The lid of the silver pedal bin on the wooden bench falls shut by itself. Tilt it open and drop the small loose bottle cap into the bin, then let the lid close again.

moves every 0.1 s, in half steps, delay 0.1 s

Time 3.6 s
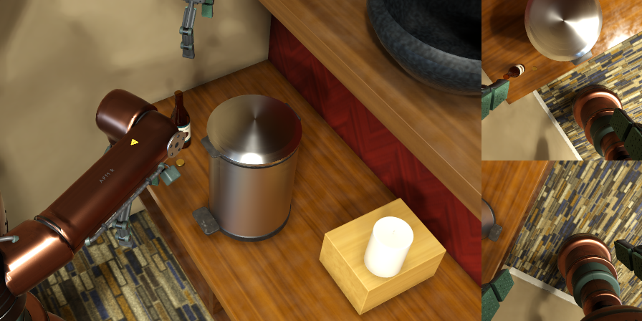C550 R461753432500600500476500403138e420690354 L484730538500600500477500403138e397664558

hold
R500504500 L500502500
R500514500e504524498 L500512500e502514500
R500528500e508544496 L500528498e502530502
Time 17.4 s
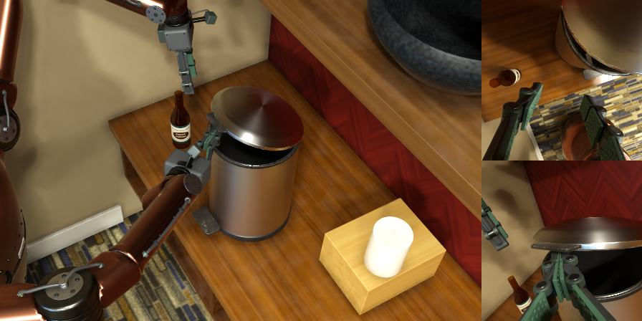C550 R493791516538517591592500461000e437753379 L476783562513599494498495400060e379700563

R480572489
R486550493
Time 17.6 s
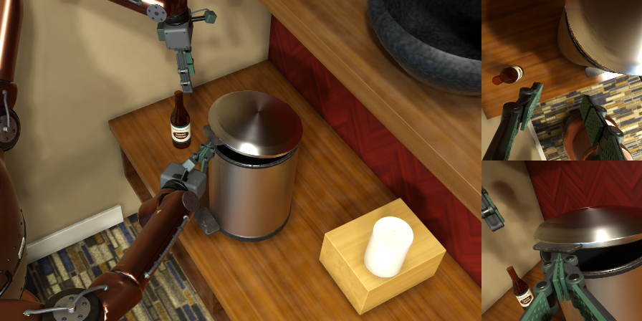C550 R490800514538517591592500461000e437763375 L475784562512599495498495400060e379700563

R492534496 L498498498
R494524498
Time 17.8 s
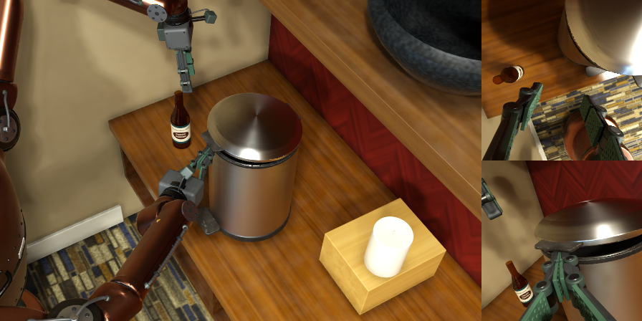C550 R489804514538517591592500461000e437768374 L475783562512599495498495400060e379700563

R498516498
R498512498
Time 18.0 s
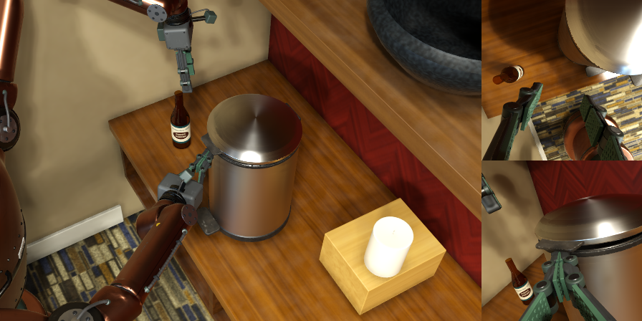C550 R489806514538517591592500461000e436770374 L475783562512599495498495400060e379700563

R498512498
R498512498
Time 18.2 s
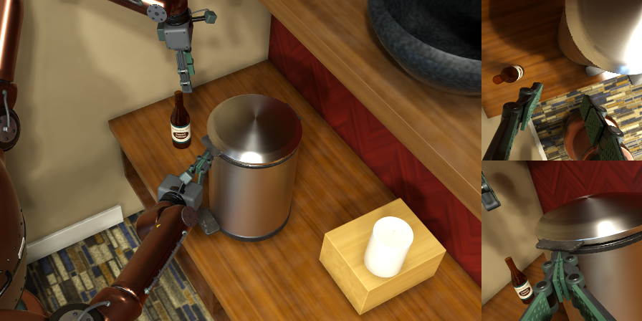C550 R489808513538517591592500462000e436771374 L475783562512599495498495400060e379700563

R498512498
R494514496
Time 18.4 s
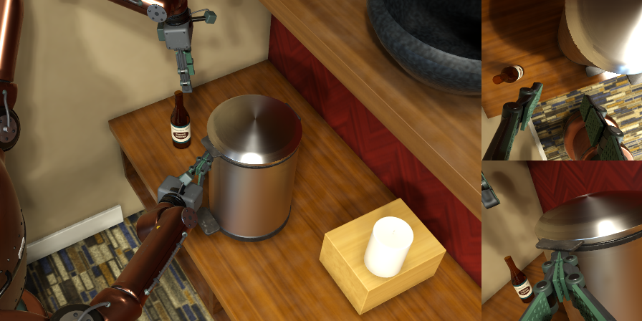C550 R489809513538517591592500462000e436772374 L475783562512599495498495400060e379700563

R490518494
R475520481
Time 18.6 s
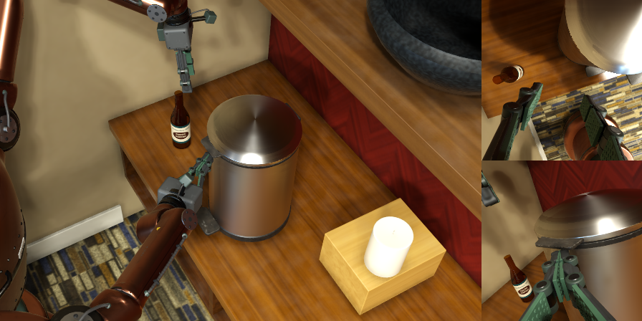C550 R489810513538517591592500462000e436773374 L475783562512599495498495400060e379700563

R459518468500500500517
R454512458
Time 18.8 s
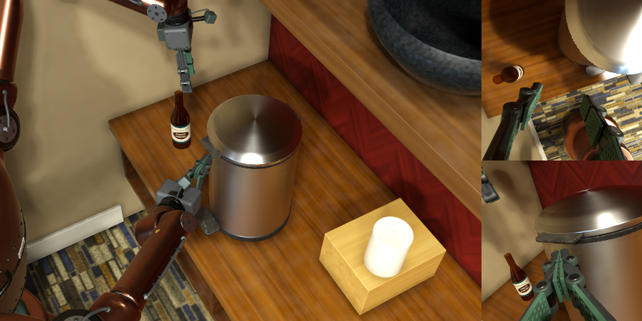C550 R488811513538517591592500462000e435776373 L475783562512599495498495400060e379700563

R456506452500500500532
R460502452
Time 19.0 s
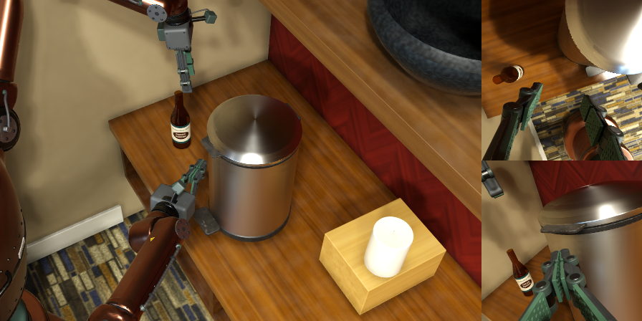C550 R484813510538517591592500461000e434781368 L475783562512599495498495400060e379700563

R462502450500500500534
R464502452
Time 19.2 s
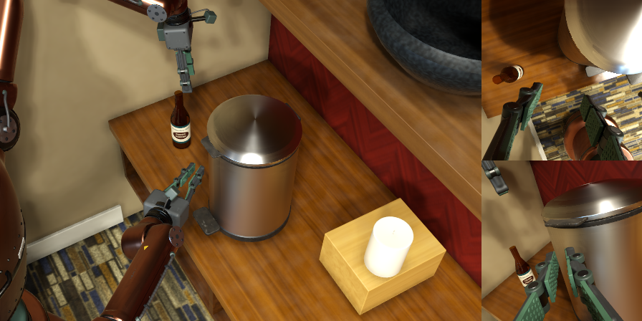C550 R480813505538517591592500461018e433784362 L475783562512599495498495400060e379700563

R468498455500500500521
R474500465
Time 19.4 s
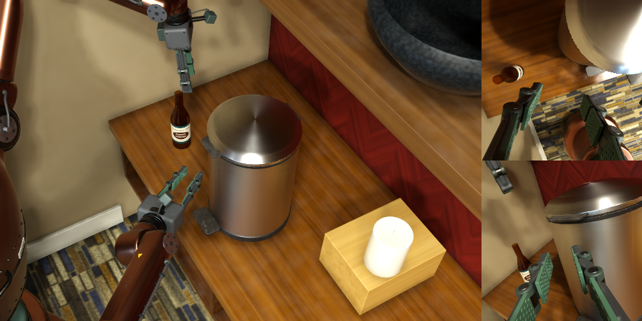C550 R478814502538517591592500461032e431787358 L475783562512599495498495400060e379700563

R481500475
R489500485
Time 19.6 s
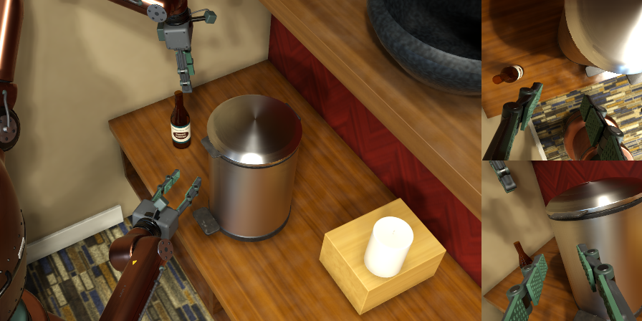C550 R475814499538518591592500461048e430788354 L475783562512599495498495400060e379700563

hold
hold
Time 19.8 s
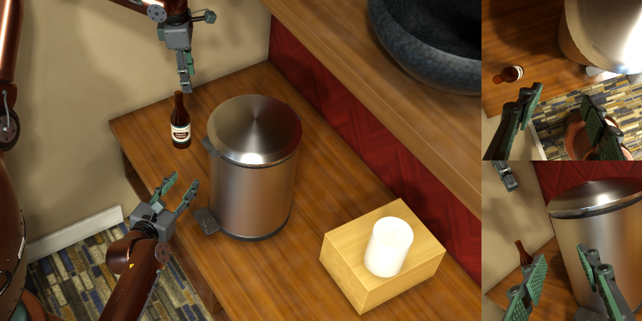C550 R474814497538518591592500461048e429789352 L475783562512599495498495400060e379700563

hold
hold
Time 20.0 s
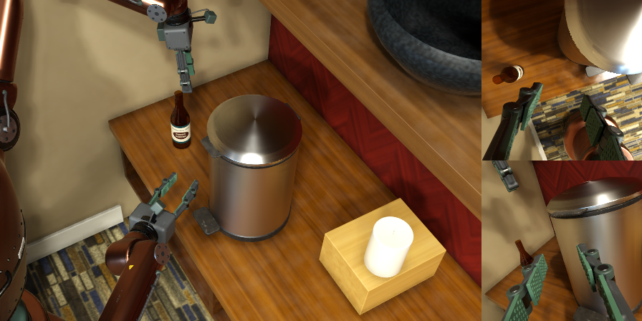C550 R474814496538518591592500461048e429789352 L475783562512599495498495400060e379700563

hold
hold
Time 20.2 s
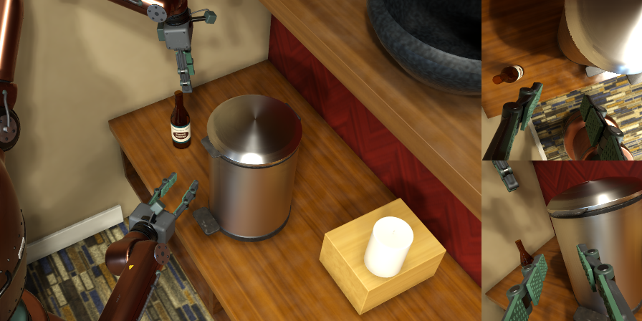C550 R474814496538518591592500461048e429789352 L475783562512599495498495400060e379700563

hold
hold
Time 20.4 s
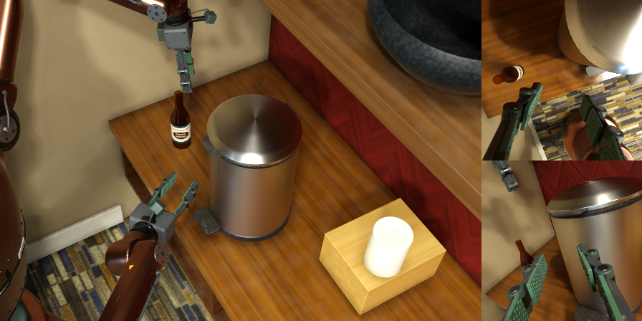C550 R474814496538518591592500461048e429789352 L475783562512599495498495400060e379700563

hold
hold
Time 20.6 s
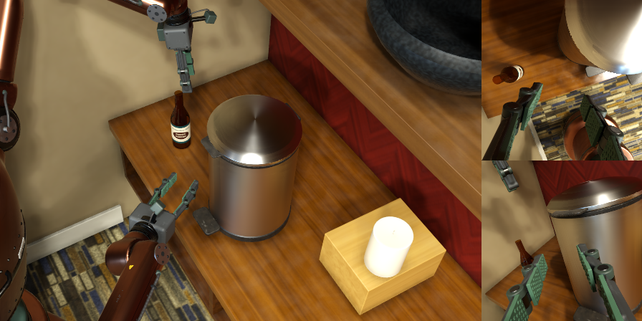C550 R474814496538518591592500461048e429789352 L475783562512599495498495400060e379700563

hold
hold
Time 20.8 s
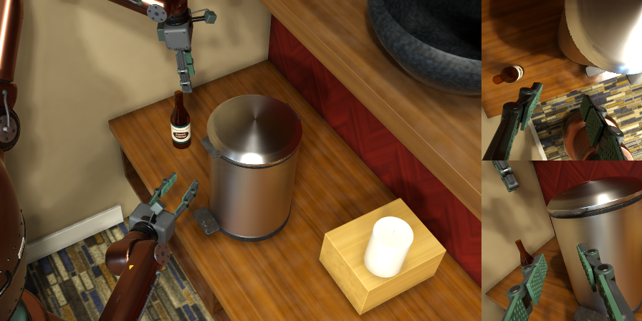C550 R474814496538518591592500461048e429789352 L475783562512599495498495400060e379700563

hold
hold
